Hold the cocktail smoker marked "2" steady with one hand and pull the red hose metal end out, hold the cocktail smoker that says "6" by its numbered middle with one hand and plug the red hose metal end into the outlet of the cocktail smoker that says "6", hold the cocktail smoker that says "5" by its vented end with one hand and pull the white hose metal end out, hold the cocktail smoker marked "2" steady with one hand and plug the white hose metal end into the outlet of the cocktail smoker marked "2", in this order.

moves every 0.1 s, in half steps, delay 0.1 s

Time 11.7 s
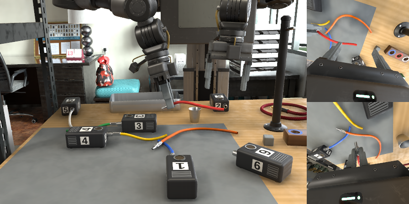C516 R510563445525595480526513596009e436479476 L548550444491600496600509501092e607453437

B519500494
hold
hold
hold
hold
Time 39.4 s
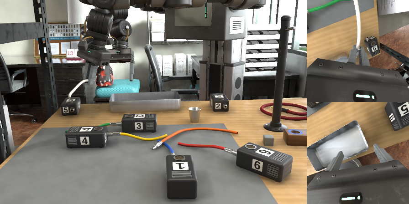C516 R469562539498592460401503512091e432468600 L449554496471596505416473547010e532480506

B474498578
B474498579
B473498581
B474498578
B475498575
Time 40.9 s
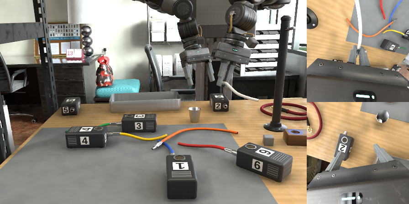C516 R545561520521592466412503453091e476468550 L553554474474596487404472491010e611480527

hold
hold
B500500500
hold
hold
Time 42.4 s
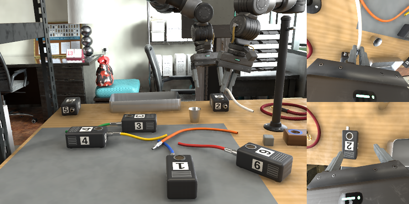C516 R557568529507594467401502485091e504470542 L562565492476597506403476500010e628488522

R538520530504530504500 L531532550516512497500e524516498
R528514522504524502500 L522524537512510497500e514512499
R515508513502514502500 L511514521508506499500e506502498
R507504508 L505508510504504500500e502492500
R502502504500502500500 L502502504
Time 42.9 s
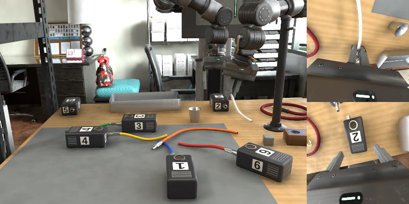C516 R565571535498595469400500506091e518473540 L568571502479596519403477506010e632490522

hold
hold
hold
hold
R498522494 L493514482
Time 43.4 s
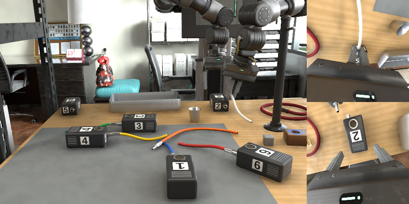C516 R565571535498595469400500506091e518473540 L568572502479596519403477506010e632489522

R497544488 L486528467
R497556484 L484544471
R497552484500500500484 L485552487
R499542488 L490548501
R500530494500500500482 L492534505
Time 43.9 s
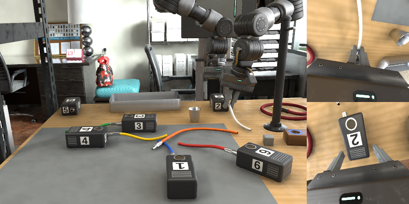C516 R564582532498595470400500506079e517481540 L565581498479596519403477506010e623493524

R500518498 L496518504
L497508508
hold
hold
R502498500
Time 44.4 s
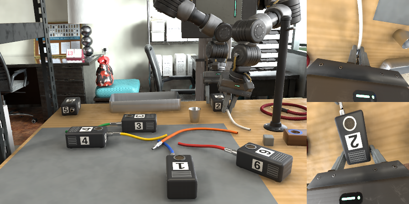C516 R564585532498595470400500506068e517485540 L564584499479596519403477506010e622497525

R500498500500500500480
hold
R500500500
hold
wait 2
L502500504
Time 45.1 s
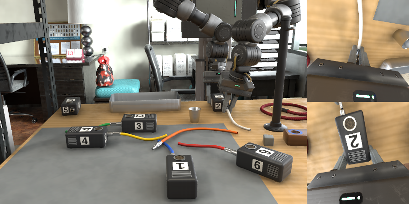C516 R564585531498595470400500506059e517485540 L564584499479596519403477506010e622496525

L503498508500498500500
L503500512
L501500514
R500498496498500500500 L499500516
R500498494496502500500 L499500520502502502500
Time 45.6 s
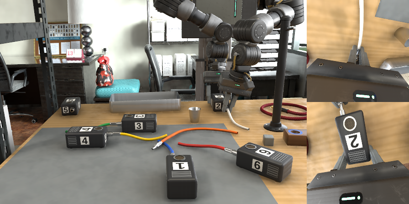C516 R564585532498595470400500506059e517485540 L565584501479596518403477505010e625497524

R499496490e504490498 L498502526504502502500
R499494486494502500500 L496504528506502502500
R497494482 L494504526
L495504522506502500500
R499496490496500498500 L499502512504500500500
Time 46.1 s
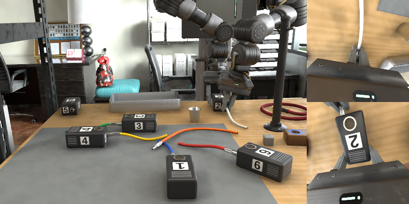C516 R564585531498595469400500507059e518484540 L565584503478596519403476506010e627498524

R502500498498500500500 L502500504500500498500
R502502500500500500500 L502500500
R502502502 L502500498
hold
R500500502
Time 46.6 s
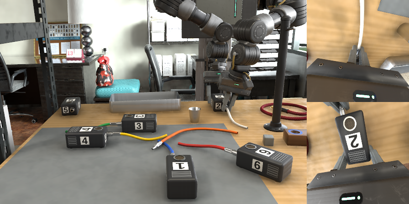C516 R564585531498595470400500507059e517484540 L565584503479596519403477506010e627498524

hold
hold
R500500502500500500514 L500498500498500500511
hold
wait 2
R498488502500500500510 L502490498500500500503
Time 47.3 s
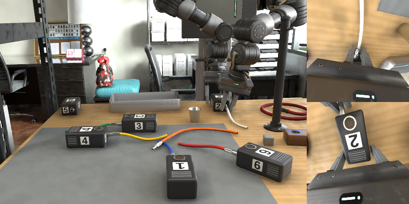C516 R564585532498595470400500507073e517484540 L565584503479596518403477506021e627498524

R498468506 L506472496
R501444512 L512450493500500500527
R503424518 L513432491e519452489
R504416524 L514422493
R504414530e519406509 L508416499
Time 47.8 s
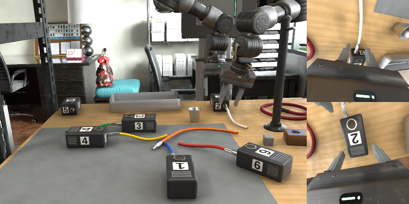C516 R565573534498595469400500507083e517473540 L567573502479596518403477506051e631489522

R502422534e527402514 L502422504e516440495
R502434530e521420515 L502434504e512444497
R503456522 L502456504e506460496
R501478508 L500478500e502482498
hold
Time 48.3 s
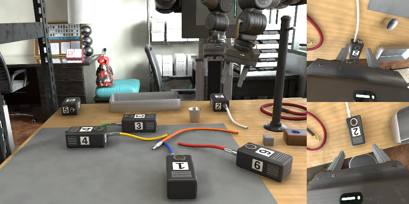C516 R565558541498595469400500507083e521457543 L568558502479596518403477506051e634479521

hold
hold
hold
hold
hold
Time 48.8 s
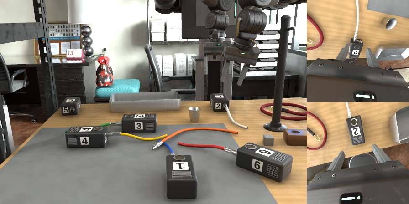C516 R565557541498595470400500507083e521457543 L568557502479596518403477506051e634478521

hold
hold
hold
R500500502
hold
hold
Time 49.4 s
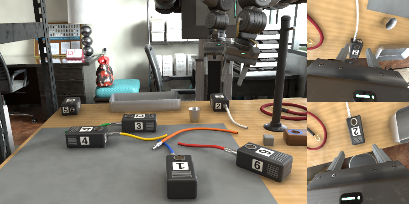C516 R565557541498595470400500507083e521457543 L568558502479596518403477506051e634478521

hold
hold
hold
hold
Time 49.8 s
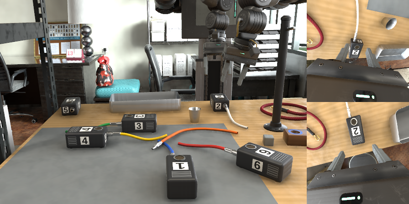C516 R565557541498595470400500507083e521457543 L568558502479596518403477506051e634478521

hold
hold
hold
hold
hold
hold
hold
hold
R500500500
done
